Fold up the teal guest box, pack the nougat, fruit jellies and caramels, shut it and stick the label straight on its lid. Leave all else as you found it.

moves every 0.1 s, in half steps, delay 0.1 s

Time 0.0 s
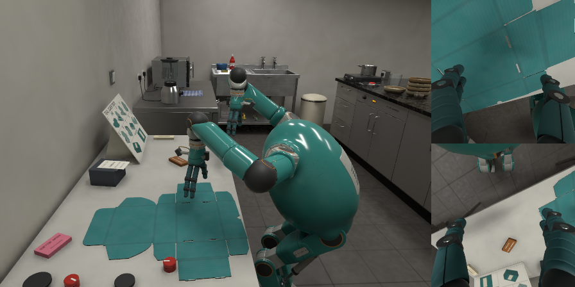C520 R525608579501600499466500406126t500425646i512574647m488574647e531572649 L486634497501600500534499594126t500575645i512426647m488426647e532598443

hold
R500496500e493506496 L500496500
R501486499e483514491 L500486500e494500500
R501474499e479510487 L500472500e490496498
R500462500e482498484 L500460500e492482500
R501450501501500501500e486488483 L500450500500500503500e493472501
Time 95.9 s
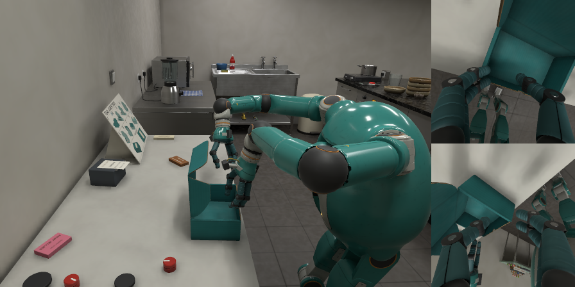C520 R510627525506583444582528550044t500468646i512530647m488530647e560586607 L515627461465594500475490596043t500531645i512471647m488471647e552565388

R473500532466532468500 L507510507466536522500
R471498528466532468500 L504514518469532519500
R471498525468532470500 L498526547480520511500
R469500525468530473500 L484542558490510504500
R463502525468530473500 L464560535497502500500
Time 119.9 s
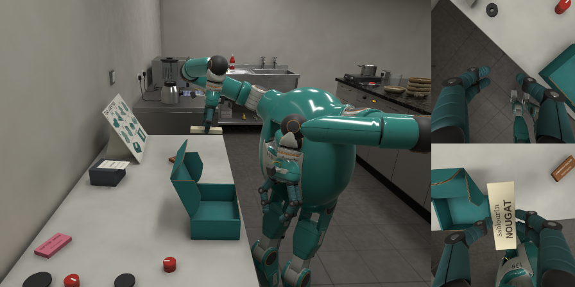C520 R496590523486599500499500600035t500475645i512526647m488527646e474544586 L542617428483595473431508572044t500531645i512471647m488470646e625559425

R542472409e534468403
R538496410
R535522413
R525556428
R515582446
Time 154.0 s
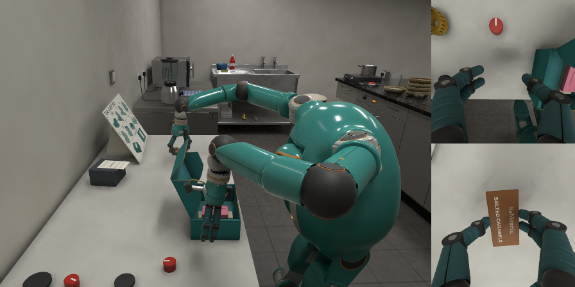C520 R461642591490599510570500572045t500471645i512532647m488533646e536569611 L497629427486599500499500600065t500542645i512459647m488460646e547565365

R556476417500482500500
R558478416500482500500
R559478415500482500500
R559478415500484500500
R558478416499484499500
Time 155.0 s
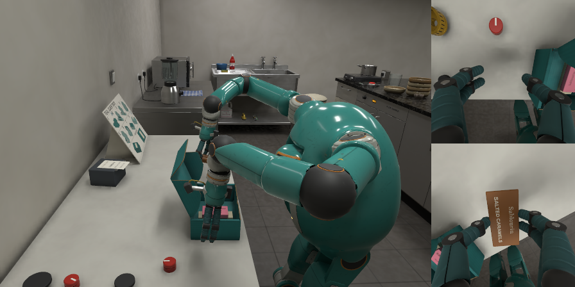C520 R494629545487599506542500591045t500471645i512532647m488533646e532561607 L497629427486599500499500600065t500542645i512459647m488460646e547565365

R559478412499482499500
R559478415499482499500
R561478413500482500500e457482436
R558480410500482500500e456482423
R549486407499482499500e456488415
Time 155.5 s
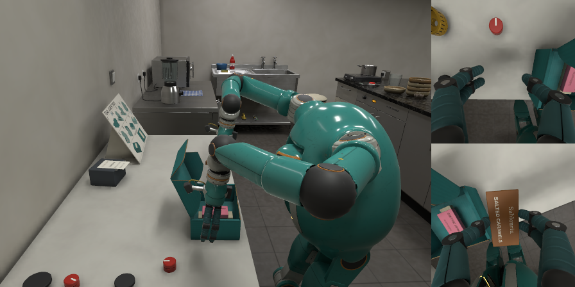C520 R511623521486599504526500597045t500471645i512532647m488533646e520558590 L497629427486599500499500600065t500542645i512459647m488460646e547565365

R530502404499482499500e455500407
R510516401500482497500e457512402
R490526401499482499500e466520405
R477534405500482500500
R472540408500482500500
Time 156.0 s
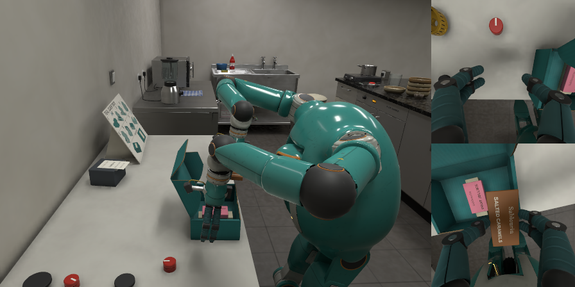C520 R514626494486599502509500600045t500471645i512532647m488533646e510561563 L497629427486599500499500600065t500542645i512459647m488460646e547565365

R473536415499484501500
R482522447499490501500
R495508483
hold
hold
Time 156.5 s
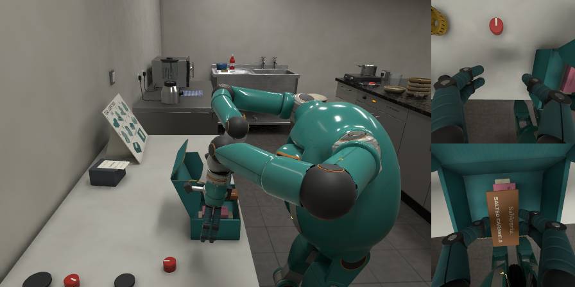C520 R510633480486599500499500600045t500471645i512532647m488533646e508565552 L497630427486599500499500600065t500542645i512459647m488460646e547565365

hold
R499500499
R487510501
R467528504
R465546504
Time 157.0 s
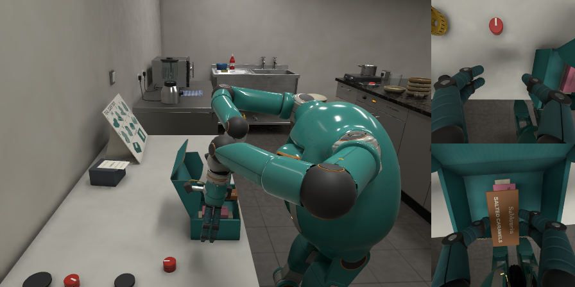C520 R507634480486599500500500600045t500471645i512532647m488533646e508567553 L497630427486599500499500600065t500542645i512459647m488460646e547565365

R479558501
R494556500
R500540500
R500520500
R500508500
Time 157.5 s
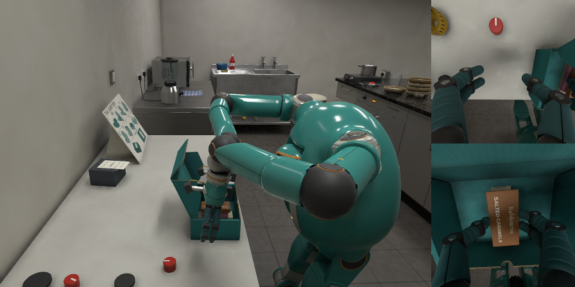C520 R504647480486599500500500600045t500471645i512532647m488533646e507574552 L497630427486599500499500600065t500542645i512459647m488460646e547565365

R500502500
hold
hold
Rt500508498i500491498m500496500 L486490503505478479500t500492500i500508500m500509501
R500500500t500499500i500499500m500499500 L473478507509454461500t500498500i500502500m500502501
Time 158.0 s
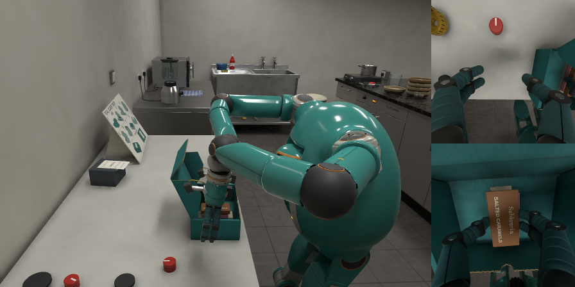C520 R504648480486599500500500600045t500471645i512532647m488533646e507575552 L497629426488599500497500600065t500541645i512459647m488460646e545566366

R499498501t500498500i500501500m500501500 L469474511511446453500t500492499i500506499m500506500
Rt500498500i500503500m500503500 L469474511511446453500t500495500i500505500m500505500
R500494500t500497500i500504500m500504500 L469476508509446455500
R501488499t500493500i500506500m500506500 L470476507509446455500t500496500i500505500m500504500
R507470499i500504500m500504500 L472478505509446455500t500496499m500503499
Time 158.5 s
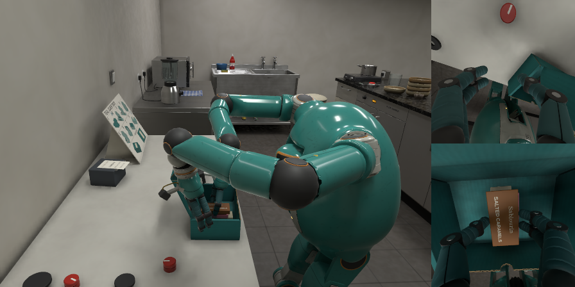C520 R504647480486599500500500600052t500467645i512535647m488536646e507574553 L489622429529595514448504586048t500533645i512467647m488468647e532568378

R514452500i500502500m500501501 L472478505509444455500t500489498i500508499m500508499
R523442500 L472478505511444453500t500498500i500502500m500502500
R530444507499500499500 L472478505512446455500t500502501m500499500
R518454541493496496500 L473480507509446455500i500498500
R500462578486492494500 L473480507509446455500
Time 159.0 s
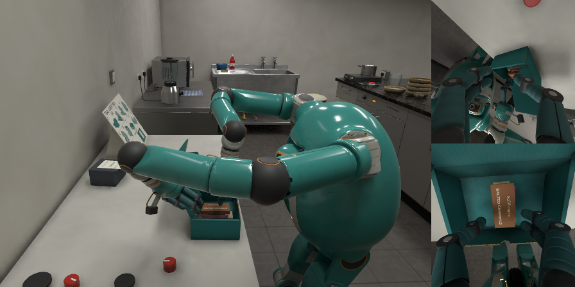C520 R509633482486599498499502600060t500461645i512538647m488538647e508566558 L482615432552573544418528551040t500529645i512472646m488472646e523573388

R494464598482492493500 L473478510509444455500
R494464598482492493500e546490639 L474476508509446455500
R494464595482492493500e560490631 L477478505512446455500
R492466595482490493500e572494625 L477480505512444455500
R480476594480490491500 L476478507509446455500
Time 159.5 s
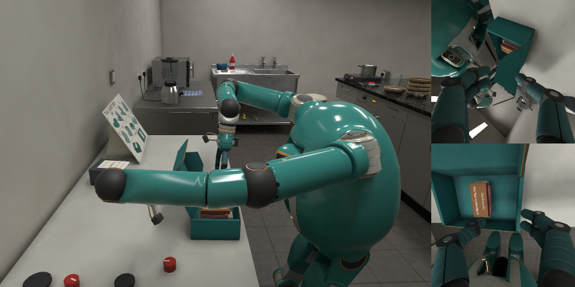C520 R508623507493598480492519598060t500461645i512538647m488538647e522564595 L475608435547544577422562512043t500531645i512470646m488470646e523579389

R466484591480492491500 L476478507509446455500
R448492584480492491500 L476476507512444455500e543500441
R435502574482490493500 L477476508512444455500
R427508568482490493500 L477476508511444453500
R426510567482490493500 L479478507509448458500
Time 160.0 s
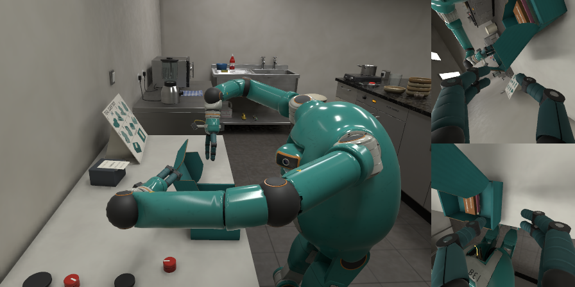C520 R495620529502592461486539591060t500461645i512538647m488538647e537568612 L467601438515522596458590486043t500531645i512470646m488470646e534580375

R426512567480490494500 L487486504506468475500
R426514561480490494500
R427522537476490493500
R433532506472488491500
R461538463475488491500
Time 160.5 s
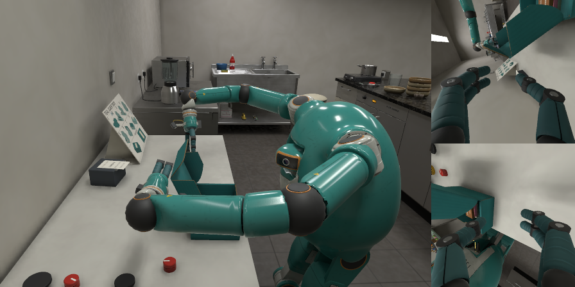C520 R475624543512581443482558579060t500461645i512538647m488538647e532579608 L465598438500517598476596483043t500531645i512470646m488470646e538578371

R487538426479490493500e462540458
R498540409480492494500e468538459
R500538408480494494500
R503540408480494494500
R503536414482494496500
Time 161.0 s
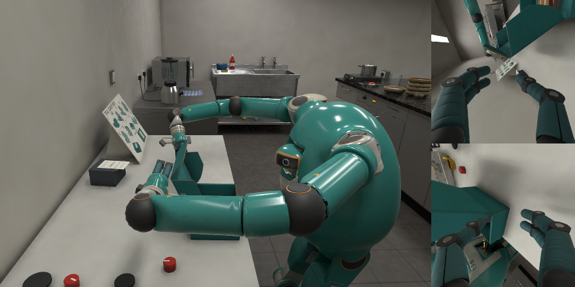C520 R471634522523567429480574564060t500461645i512538647m488538647e523591596 L465598438500517598476596483043t500531645i512470646m488470646e538578371

R502522448489496497500
R500506483
hold
hold
hold
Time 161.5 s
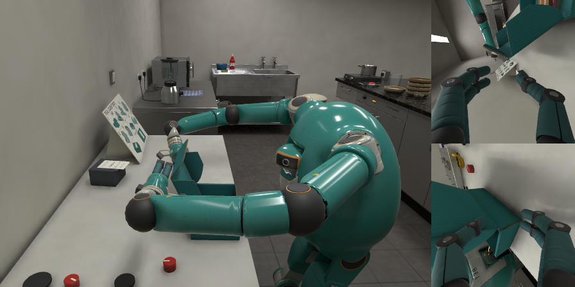C520 R472638513526561425480579558060t500461645i512538647m488538647e521595592 L465598438500517598476596483043t500531645i512470646m488470646e538578371

hold
hold
L499500499
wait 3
Rt500508500i500492500m500491500 L500500537
Rt500512500i500488500m500488500 L499500574
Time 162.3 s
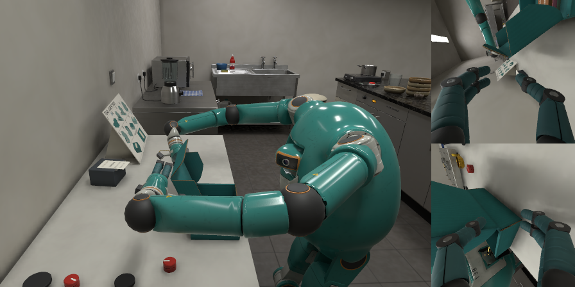C520 R472638513526561425480579558058t500462645i512537647m488537647e521595592 L464598441500517598476596483043t500531645i512470646m488470646e538579371

Rt500512500i500488500m500488500 L499500588
Rt500512500i500488500m500488500 L497500586
Rt500503499i500497499m500497499 L500502583
Rt500508498i500493498m500493498 L507506579500500503500
Rt500501500i500499500m500498500 L528518554500500508500
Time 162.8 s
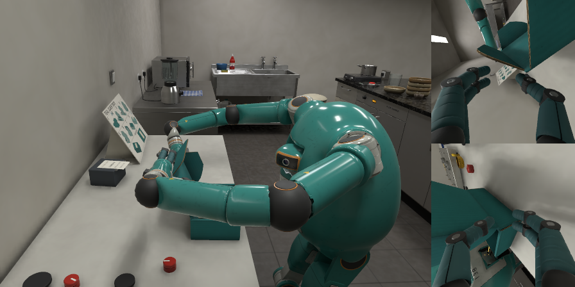C520 R472638513526561425480579558030t500476645i512524646m488523646e521595592 L465599465500518598475595483043t500531645i512470646m488470646e533580376

R500500494t500507499i500494499m500494499 L546526527500502517500
R503506460t500500501i500499501m500499501 L549520508497506531500
R505512425t500503499i500497499m500497499 L547506502492510544500
R505514411t500508497i500494498m500493498 L542500501491510548500
R507514410t500499501i500500501m500501501 L542502501489510547500e526486478
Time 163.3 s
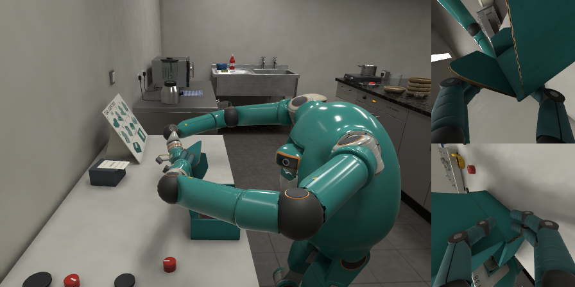C520 R472640499526561425480579558019t500482644i512519645m488518646e518597585 L478602468500522598446582482045t500531645i512468647m488470646e540581370

R507516410i500501501m500502501 L541504499491512542500e523486481
R507514410 L538506499492512538500i500503500
R507514410 L537510498494512537500i500504500
R508514414 L535510496494512537500i500505500
R519514442 L535510496494512537500
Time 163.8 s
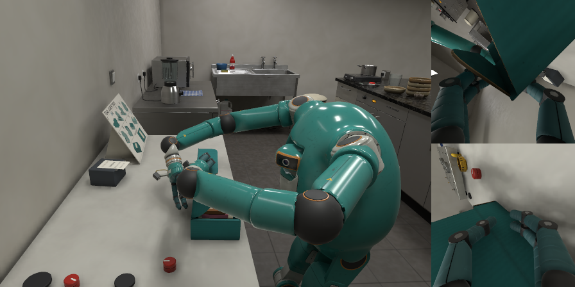C520 R474644475526561425480579558023t500479646i512519646m488520647e512600569 L488604468500528596418555484046t500531645i512466647m488470646e546579365

R526510472 L535510496492510535500i500507499
R517506492 L531514498494512537500i500508499
R506502500 L524520496494514537500
L520522495494514537500i500509498
R499500499 L520522495495514538500
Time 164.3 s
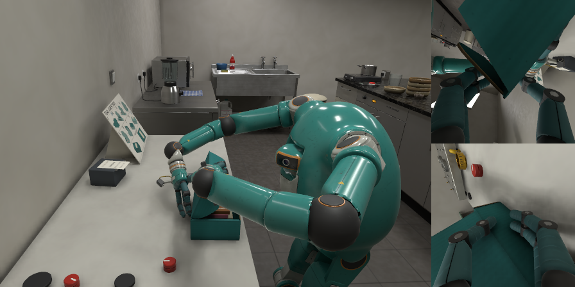C520 R478646471526561425480579558023t500479646i512520646m488520647e513601569 L497608468500533594403523492045t500531645i512468647m488470646e551580361

L520522495495514538500i500509498
L521524493492514538500
L521526493491516542500
L521530493490518544500
L521530493488520545500i500504499
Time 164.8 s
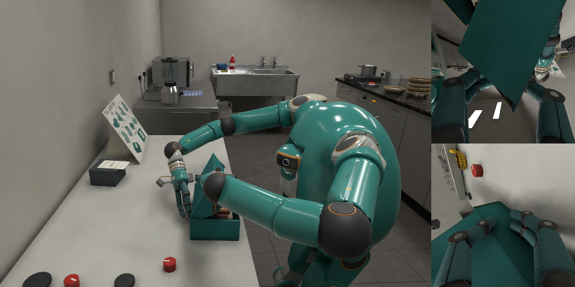C520 R478646471526561425480579558023t500479646i512520646m488520647e513601569 L504614467500539592402484507043t500531646i512473646m488470646e555582359

L521530493487520544500i500503500
L524530493485518537500i500502500
L524530493484516529500
L524530493483516525500i500502499
L521528493484514524500t500497499i500502499
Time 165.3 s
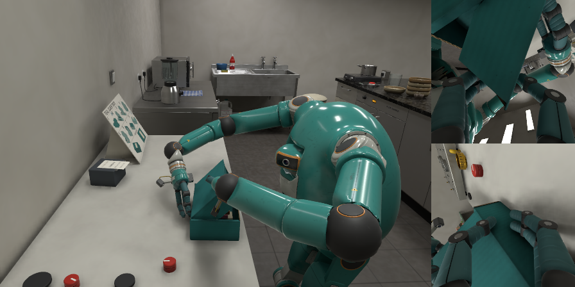C520 R478646471526561425480579558023t500479646i512520646m488520647e513601569 L511622465500551586415455527046t500534646i512472647m488470646e558581358

L513518496490508515500i500502499
Lt500495499i500502499
Lt500496499i500503499m500501500
Lt500493499i500506499m500504500
L503504497499502501500t500490498i500509498m500507499
L511518494494510511500t500489498i500510498
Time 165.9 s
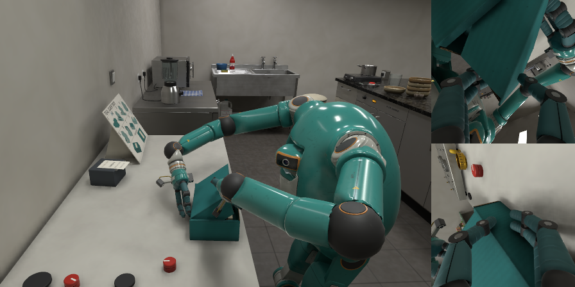C520 R478646471526561425480579558023t500479646i512520646m488520647e513601569 L513624465499554584420450532044t500533645i512470647m488473646e559580357

L520532492493518521500t500490498
L520532495t500494499i500507499m500501500
L516524499499502501500t500497500i500505500m500498501
L513514502499492487500t500499500i500503500m500497501
L510506504499484479500t500499500m500497501
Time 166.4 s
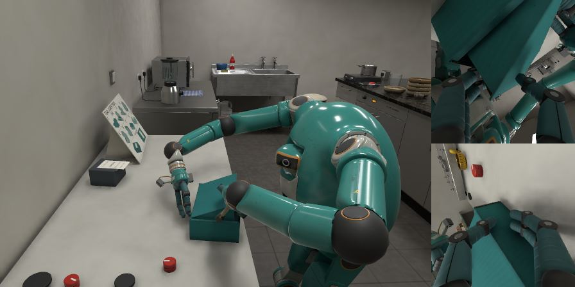C520 R478646471526561425480579558023t500479646i512520646m488520647e513601569 L517631464501557582424447537041t500531645i512471647m488475646e560581357

L508504506499482473500t500499500i500503499m500497500
L510504507499480470500t500499500
L510506507500478469500t500499500m500498500
L510508507502476465500i500501500e494488503
L510508507500474463500i500497500m500498500e493488504
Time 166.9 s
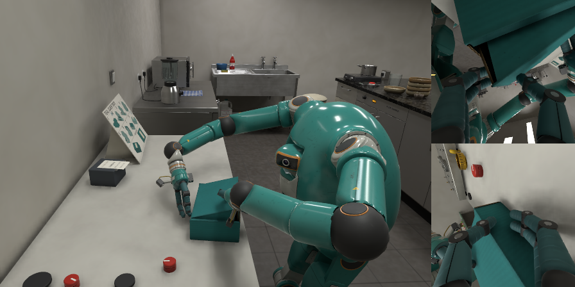C520 R478646471526561425480579558023t500479646i512520646m488520647e513601569 L520632465501557582406472520042t500532646i512473646m488472646e560579357

L510508507499474465500e494492503
L508516506500482472500e494502503
L506522503500488480500t500498500
L506526503500490483500
L506526503500490486500
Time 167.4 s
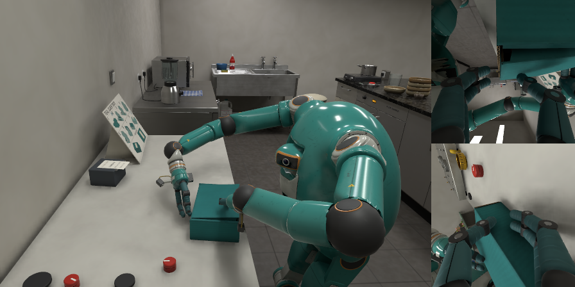C520 R478646471526561425480579558023t500479646i512520646m488520647e513601568 L521637466501557582400496504045t500532646i512470646m488470646e558580358

L503516500500494492500t500498499
L503508500499498496500
Lt500498500
hold
R497496500t500496500i500503500m500503500 L501504496t500496500i500504500m500504500
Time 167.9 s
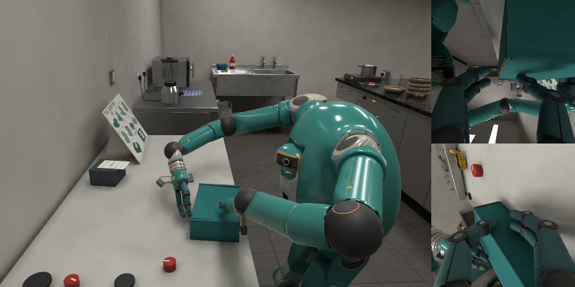C520 R478646471526561425480579558023t500479646i512520646m488520647e513601568 L522638467500557582400499501044t500532645i512470646m488470646e558580358

R487480501 L502484493t500495500
R479460504t500497500i500503500 L499460487t500495500i500504500m500504500
R484440510 L497442486t500496500i500504500m500504500
R493430518 L497446486499502501500t500496500i500504500m500504500
R500422523 L489466480490516510500t500495500i500504500m500504500
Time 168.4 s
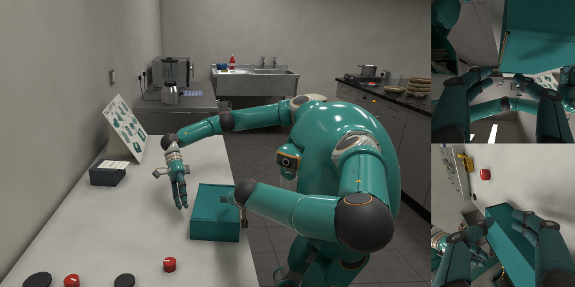C520 R475634473526561425480579558030t500476646i512523646m488523647e512595569 L521628464501558582400499501033t500526645i512476646m488476646e562573356

R500428523e497454525 L481490471481530515500i500504500m500504500
R500456514e497468514 L475500469477534519500t500496500i500504500m500504500
Re499490504 L475502469477536522500t500496500i500504500m500504500
L475500469477536522500t500496500i500504500m500504500
L476502467477536522500t500496500i500504500m500504500
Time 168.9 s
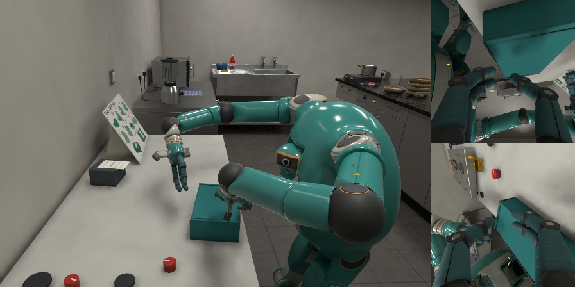C520 R475624477526561425480579558030t500476646i512523646m488523647e511588573 L516627455512574567407484534021t500520645i512481646m488481646e556572359

L478502469477536522500t500496500i500504500m500504500
L478502469476534521500t500496500i500504500m500504500
L478502469477534519500t500496500i500504500m500504500
L478502469476536521500t500496500i500504500m500504500
L479502470477534522500t500496500i500504500m500504500
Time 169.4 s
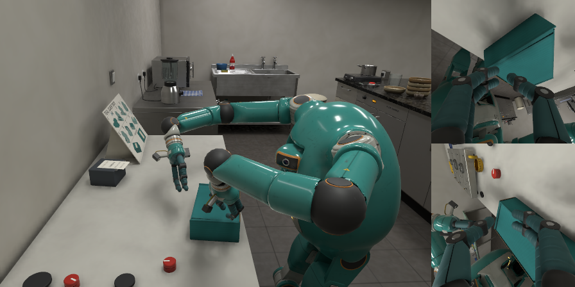C520 R475624477526561425480579558030t500476646i512523646m488523647e511588573 L510628445514589544429478567010t500514645i512487646m488487646e550570363

L479502470477536522500t500497499i500502499m500502499
L479502470477536522500t500490496i500507497m500507497
L479502470476534521500t500498500i500501500m500501500
L481500469476534521500t500494498i500505499m500505499
L481502469477536522500t500491495i500508497m500508497e496486504
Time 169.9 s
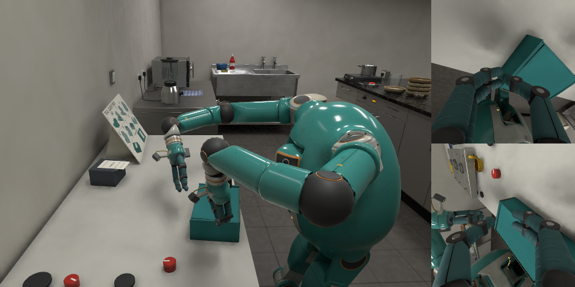C520 R475624477526561425480579558030t500476646i512523646m488523647e511589573 L504629436505598521460483590000t500507644i512491645m488491645e547569365

L481502469477536522500t500501501i500499501m500499501
L481502469476534521500t500506503
L479502467477536522500
L482504470480534520500
L490502481487520513500
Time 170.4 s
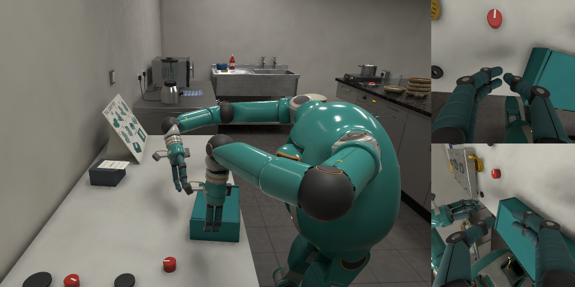C520 R475624477526561425480579558030t500476646i512523646m488523647e511589573 L498630427488599501495498600002t500510645i512491646m488491646e547566365

hold
Lt500501500
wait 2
R499500499
R497496494499502501500
R492494489493506501500
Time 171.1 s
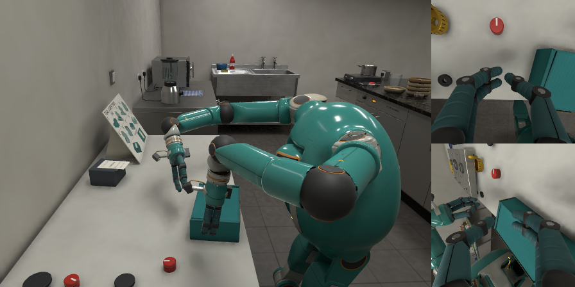C520 R475624476526561425480579558030t500476646i512523646m488523647e511589573 L497630426486599500498500600003t500511645i512491646m488491646e547566365

R486490486490510501500e501496504
R482490481487514501500e501492504
R476484478484518501500e501492507
R472484477483522500500e503494509
R466480480482526501500e503494511
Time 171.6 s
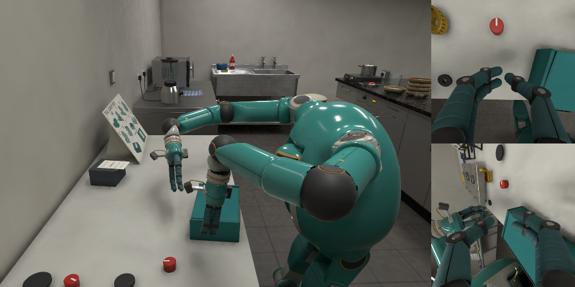C520 R470620471515552416486585551030t500476646i512523646m488523647e511587574 L497630427486599500498500600003t500511645i512491646m488491646e547566365

R459476481480530503500e504492513
R454478484479534501500e503494511
R446478491477538500500e503492511
R439478501477540500500e504492513
R433480512479544498500e504490513
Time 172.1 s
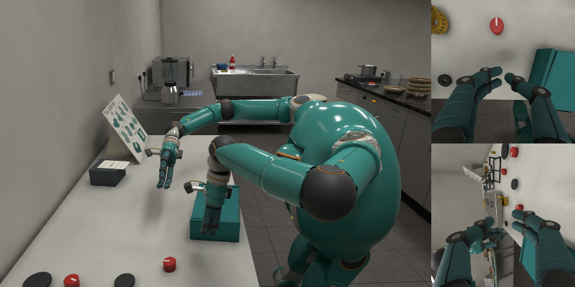C520 R456614467486535407500594535030t500476646i512523646m488523647e512585577 L497630426486599500498500600003t500511645i512491646m488491646e548566365

R430488523482548498500e505490514
R429492536482550498500e504490516
R429498550484552498500
R430506563489556497500
R433506574489556497500
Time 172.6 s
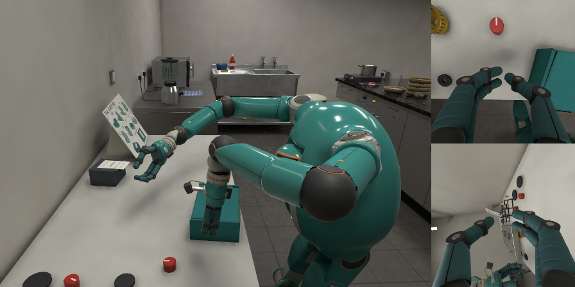C520 R436612478445522419514598517030t500476646i512523646m488523647e513582581 L497630427486599500498500600003t500511645i512491646m488491646e547566365

R441516583492556497500
R448524593496556496500e506494511
R458524597499554496500e506494511
R468528601501552496500e506492511
R477528600504548496500e504490510
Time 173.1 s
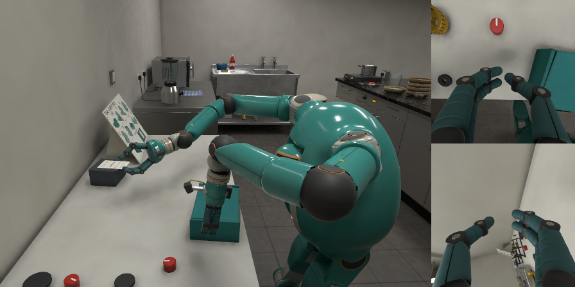C520 R421618504413521456523597502030t500476646i512523646m488523647e515580584 L497630427486599500498500600003t500511645i512491646m488491646e547566365

R486526597504546496500e503490509
R495524589504542496500e503492506
R499520582506536497500e503494506
R503514569506532497500
R508518560507526496500
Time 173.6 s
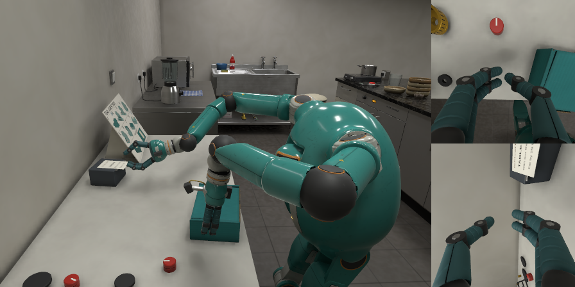C520 R419624530404526494526597498030t500476646i512523646m488523647e516578587 L497629427486599500498500600003t500511645i512491646m488491646e547566365

R506512547506520497500
R505506534504516499500
R504504518e500494497
R501502507500504500500
hold
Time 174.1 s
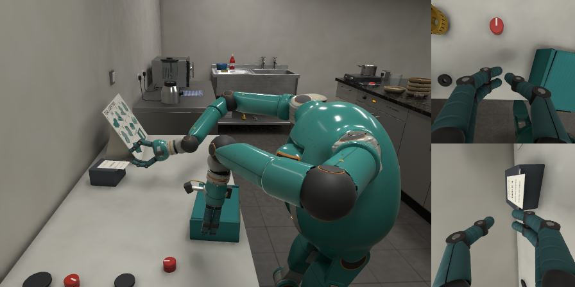C520 R421626540404527509527596497030t500476646i512523646m488523647e516577587 L497629427486599500498500600003t500511645i512491646m488491646e548566365

hold
hold
R491526514501500507500
R484554529503500514500
R481568535501500516500
